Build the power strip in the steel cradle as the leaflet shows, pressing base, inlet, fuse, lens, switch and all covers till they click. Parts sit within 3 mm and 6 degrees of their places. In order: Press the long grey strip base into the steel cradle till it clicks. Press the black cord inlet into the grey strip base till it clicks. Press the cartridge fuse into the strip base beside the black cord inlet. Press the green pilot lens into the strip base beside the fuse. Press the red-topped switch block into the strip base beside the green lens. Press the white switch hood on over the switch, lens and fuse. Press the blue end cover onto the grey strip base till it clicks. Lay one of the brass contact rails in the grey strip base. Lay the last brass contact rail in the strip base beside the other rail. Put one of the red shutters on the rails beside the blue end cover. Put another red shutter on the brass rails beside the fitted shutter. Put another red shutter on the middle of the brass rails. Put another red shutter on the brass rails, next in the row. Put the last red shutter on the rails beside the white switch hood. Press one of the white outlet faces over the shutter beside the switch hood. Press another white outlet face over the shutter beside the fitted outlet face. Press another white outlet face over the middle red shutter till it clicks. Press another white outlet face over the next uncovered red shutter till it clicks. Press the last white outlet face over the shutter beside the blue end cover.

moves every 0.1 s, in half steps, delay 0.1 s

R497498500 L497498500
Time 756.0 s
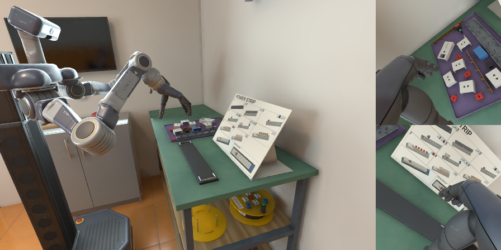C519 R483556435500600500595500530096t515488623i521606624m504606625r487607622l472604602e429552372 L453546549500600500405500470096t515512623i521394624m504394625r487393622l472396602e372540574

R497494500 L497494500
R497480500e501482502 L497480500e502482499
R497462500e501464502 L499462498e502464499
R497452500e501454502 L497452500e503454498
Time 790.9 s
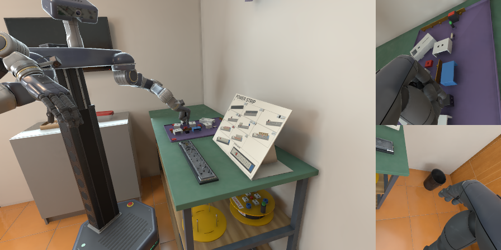C519 R406539378500600500593500464096t515488623i521606624m504606625r487607622l472604602e326533355 L493597526506600506431509428000t521456580i517452625m506457574r490460566l477461559e441542576

L496524525501470502500e529484492
L497522517503478500500e520496493
L497512507500490500500e509498496
hold
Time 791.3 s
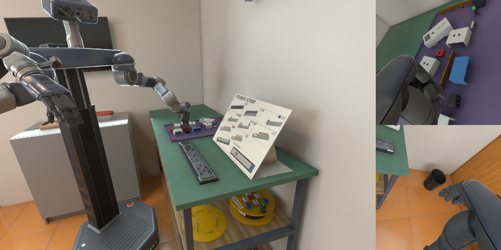C519 R406539378500600500593500464096t515488623i521606624m504606625r487607622l472604602e326533355 L492602531505600508449509414000t521456580i517452625m506457574r490460566l477461559e447539574

L498498501500500500500
hold
L499500506
L502504513
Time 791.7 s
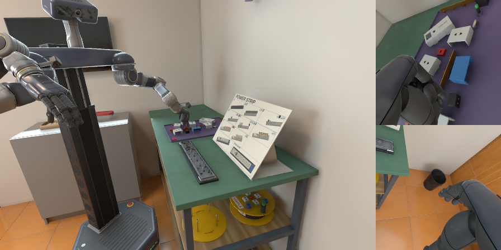C519 R406539378500600500593500464096t515488623i521606624m504606625r487607622l472604602e326533355 L492602532505600508450509414000t521456580i517452625m506457574r490460566l477461559e447538575

L502512516500498500500
L500522510
L498526501
L499524498
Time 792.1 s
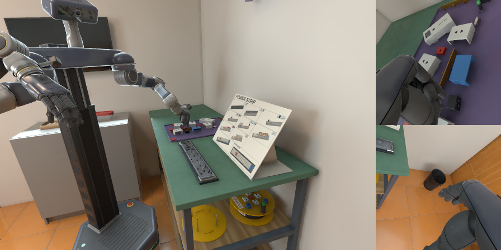C519 R406539378500600500593500464096t515488623i521606624m504606625r487607622l472604602e326533355 L493606534504600508450509414000t521456580i517452625m506457574r490460566l477461559e445539575

L498518501
L498510501
L498506501
Li500499500
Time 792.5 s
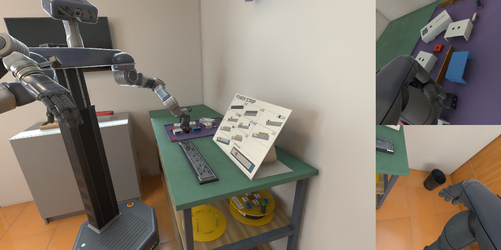C519 R406539378500600500593500464096t515488623i521606624m504606625r487607622l472604602e326533355 L493608534505600508450509414000t521456580i517453624m506457574r490460566l477461559e445541574

hold
Li500499500
Li500497501
Li499496501
L497504500
L497504495
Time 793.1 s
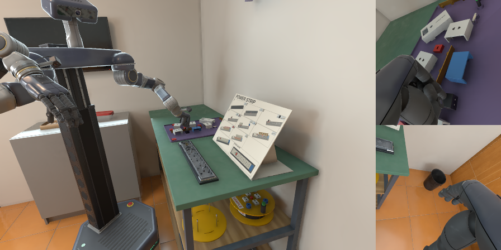C519 R406540378500600500593500464096t515488623i521606624m504606625r487607622l472604602e326533355 L493608534505600508451509414000t521456580i517452624m506457574r490460566l477461559e445541574

L495504486i500501500
L494504477
L493504473
L493504473i501504499e520510486
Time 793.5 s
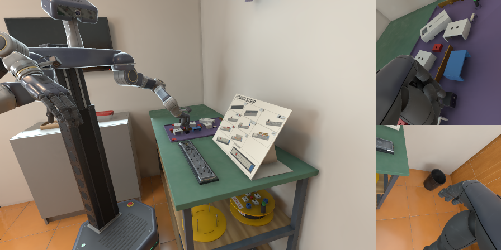C519 R406539378500600500593500464096t515488623i521606624m504606625r487607622l472604602e326533355 L492608531505600508451510414000t521456580i517450625m506457574r490460566l477461559e448543572

L491504474
L492500479i500501499
L495492489i500503498
L498478497
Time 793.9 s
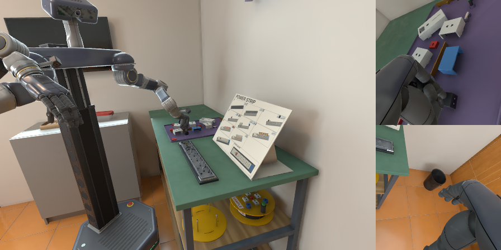C519 R406540378500600500593500464096t515488623i521606624m504606625r487607622l472604602e326533355 L491608526505600508450509414000t521456580i517453624m506457574r490460566l477461559e451545570

L498462501i500502500
L498464504
L498482501i500501500
Li500498501
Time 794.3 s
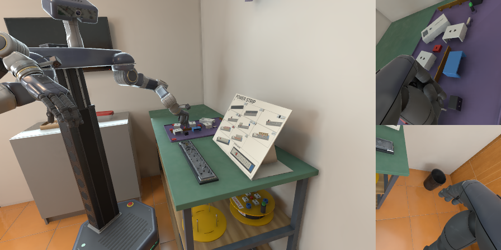C519 R406539378500600500593500464096t515488623i521606624m504606625r487607622l472604602e326533355 L491602526504600508450509414000t521456580i517454624m506457574r490460566l477461559e450543571

hold
Li500498501
hold
hold
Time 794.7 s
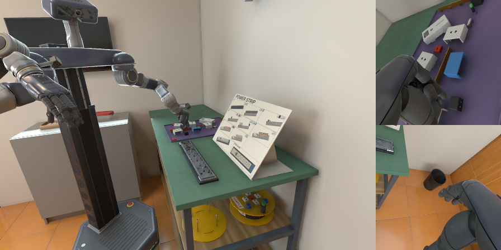C519 R406539378500600500593500464096t515488623i521606624m504606625r487607622l472604602e326533355 L491602526504600508450509414000t521456580i518452624m506457574r490460566l477461559e450543571

hold
L498500501i500499500
Lt500500508i499491502
Lt498508529i497472504
Lt495533543i497454502l501500500
Lt495551534i499453497
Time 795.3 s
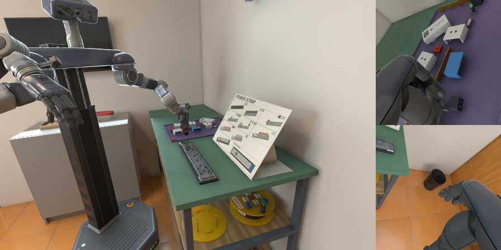C519 R406539378500600500593500464096t515488623i521606624m504606625r487607622l472604602e326533355 L491602526504600508450509414000t521456591i516442627m506457574r490460566l477461559e450543571

Lt496546515i500469495
Lt499528499
Lt499511497
hold
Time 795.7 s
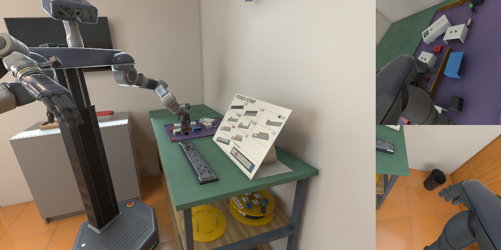C519 R406539378500600500593500464096t515488623i521606624m504606625r487607622l472604602e326533355 L491602526504600508450509414065t515508624i515399625m506457574r490460566l478462559e450543571

Li500496499
Lt500501500
L498498501500502500500t500494502i500503501
L498492501501512504500t500483502i500511502
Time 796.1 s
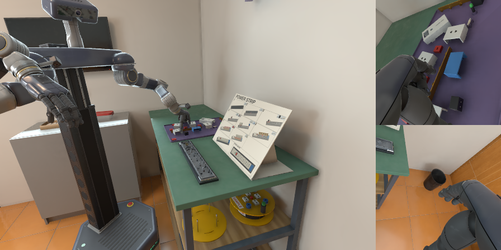C519 R406539378500600500593500464096t515488623i521606624m504606625r487607622l472604602e326533355 L491602526504600508450509414072t515513623i515395624m506457574r490460566l478462559e450543571

L500486500501524509500i500513501e501466512
L500486497503530510500i500511500e502460513
L500490497503530510500t500492499i500509499e501462512
L500494497504530512500t500490500i500511500e500468510
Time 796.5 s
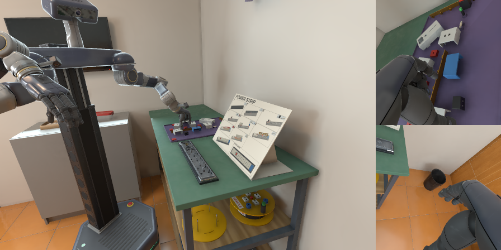C519 R406539378500600500593500464096t515488623i521606624m504606625r487607622l472604602e326533355 L491600525500600509438507422048t515496625i515409626m506457574r490460566l478462559e451537573

L500498497505532511500t500489500i500512500
L499504496505532511500t500489500i500512500
L499510496505532511500t500491500i500506500
L499514496506532508500t500493500i500505500
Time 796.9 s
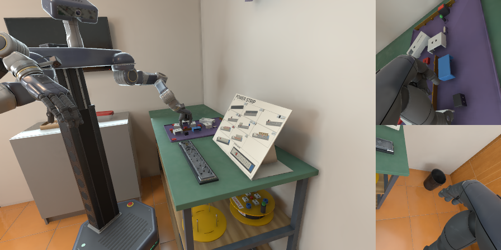C519 R406539378500600500593500464096t515488623i521606624m504606625r487607622l472604602e326533355 L492600524493599514419502442027t515483625i515424625m506457574r490460566l478462559e451530575

L502514499506530508500t500498500i500504500
L500510500505520507500i500503500
Lt501492498i501510498m500500498r500500498l501499499e504490499
Lt501499500i500501500m500499500r499500500l501499500
